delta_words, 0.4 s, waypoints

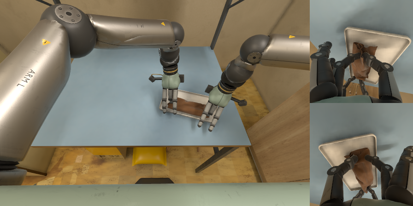R 241 537 337, -10 99 0, -39 -4 -92, 16, tips 0 -18 145, 23 101 131, 0 16 147, -23 103 129. L 84 535 392, 14 95 -26, 27 22 94, 0, tips 0 11 143, 23 -78 145, 0 -6 144, -23 -77 145. Base. Camera 576, 0 82 57, 100 0 0

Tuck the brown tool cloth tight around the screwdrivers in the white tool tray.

R left 1 down 8 open 1t500500500i500502498m500500500r500500499 L right 0 tipaway 0t500477487i500500500m500532479r500500500 B500500500
